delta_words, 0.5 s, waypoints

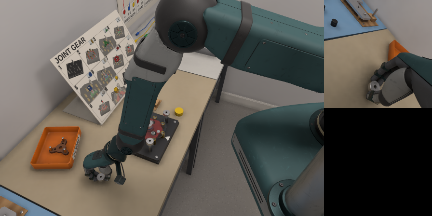R -193 716 389, 0 100 0, -98 0 20, 21, tips 15 28 125, 24 64 126, 6 64 126. Base. Camera 733, 0 72 70, 100 -1 0

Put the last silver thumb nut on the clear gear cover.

R up 6 tipaway 0 close 17t501512496i499494498m500495497 B500500500
